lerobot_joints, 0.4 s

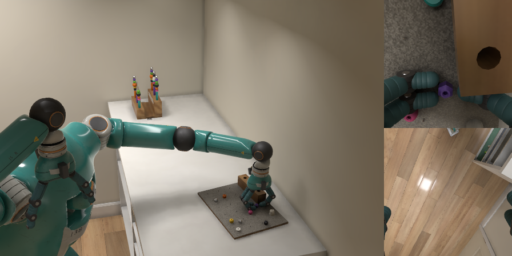R joints 169 100 -91 121 140 -116 4, 278 -284 1166, -1 0 -100, 47 88 0, 126, tips 0 -75 146, 12 74 147, -12 74 147. L joints 88 53 -44 51 -109 95 45, 649 357 808, -1 0 -100, 85 53 -1, 18, tips 0 18 129, 12 -17 130, -12 -17 130. Torso joints 394. Base. Camera 812 -1004 1772, -26 86 -43, 96 29 0
{"right_j1.pos": 169.5, "right_j2.pos": 99.8, "right_j3.pos": -90.8, "right_j4.pos": 121.3, "right_j5.pos": 139.9, "right_j6.pos": -115.5, "right_j7.pos": 3.9, "right_grip.pos": 100, "right_thumb_x.pos": 0.0, "right_thumb_y.pos": -74.9, "right_thumb_z.pos": 145.6, "right_index_x.pos": 11.5, "right_index_y.pos": 73.6, "right_index_z.pos": 146.7, "right_middle_x.pos": -11.5, "right_middle_y.pos": 73.6, "right_middle_z.pos": 146.7, "left_j1.pos": 87.9, "left_j2.pos": 53.1, "left_j3.pos": -44.0, "left_j4.pos": 51.3, "left_j5.pos": -109.4, "left_j6.pos": 95.2, "left_j7.pos": 45.2, "left_grip.pos": 14, "left_thumb_x.pos": 0.0, "left_thumb_y.pos": 17.9, "left_thumb_z.pos": 128.8, "left_index_x.pos": 11.5, "left_index_y.pos": -16.8, "left_index_z.pos": 130.1, "left_middle_x.pos": -11.5, "left_middle_y.pos": -16.9, "left_middle_z.pos": 130.2, "t1.pos": 393.7, "forward.pos": 0.0, "left.pos": 0.0, "turn_left.pos": 0.0}

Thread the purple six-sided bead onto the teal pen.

{"right_j1.pos": 169.4, "right_j2.pos": 99.7, "right_j3.pos": -90.8, "right_j4.pos": 121.2, "right_j5.pos": 139.8, "right_j6.pos": -115.5, "right_j7.pos": 3.9, "right_grip.pos": 100, "right_thumb_x.pos": 0.0, "right_thumb_y.pos": -74.9, "right_thumb_z.pos": 145.6, "right_index_x.pos": 11.5, "right_index_y.pos": 73.6, "right_index_z.pos": 146.8, "right_middle_x.pos": -11.5, "right_middle_y.pos": 73.6, "right_middle_z.pos": 146.8, "left_j1.pos": 87.9, "left_j2.pos": 53.1, "left_j3.pos": -44.0, "left_j4.pos": 51.2, "left_j5.pos": -109.3, "left_j6.pos": 95.2, "left_j7.pos": 45.1, "left_grip.pos": 6, "left_thumb_x.pos": 0.0, "left_thumb_y.pos": 12.6, "left_thumb_z.pos": 129.2, "left_index_x.pos": 11.5, "left_index_y.pos": -10.4, "left_index_z.pos": 130.6, "left_middle_x.pos": -11.5, "left_middle_y.pos": -10.8, "left_middle_z.pos": 130.7, "t1.pos": 393.6, "forward.pos": -0.1, "left.pos": 0.0, "turn_left.pos": 0.0}
